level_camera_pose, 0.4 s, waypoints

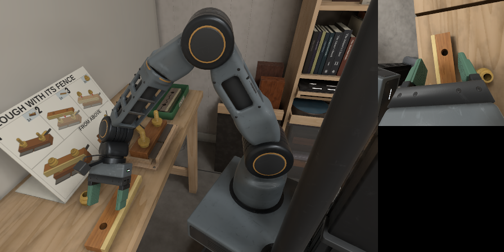R -227 497 356, -12 75 -65, -98 1 19, 69. Base. Camera 580, -1 59 81, 100 2 0
R443624339488575435402501519069 B500500500

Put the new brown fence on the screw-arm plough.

R443639338487575435402500520069
